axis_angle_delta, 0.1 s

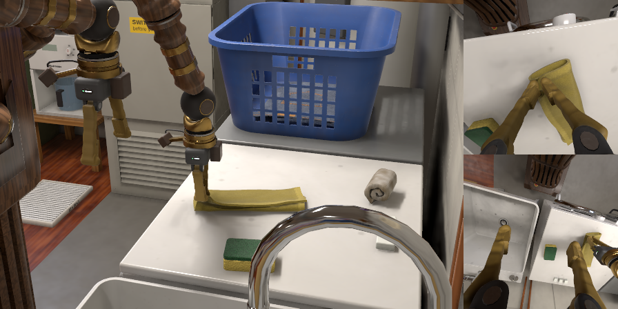R 364 18 268, 0 0 -100, 0 100 0, 100. L 426 299 39, 0 0 -100, -13 99 0, 3. Camera 821 -811 670, -26 87 -42, 96 28 -1

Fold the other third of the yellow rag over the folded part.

right position: 0.0 0.0 0.0; rotation: 0.57 -0.82 0.00 0.1
left position: 0.0 -0.1 0.1; rotation: -0.84 0.52 -0.18 0.3; gripper: 0.5
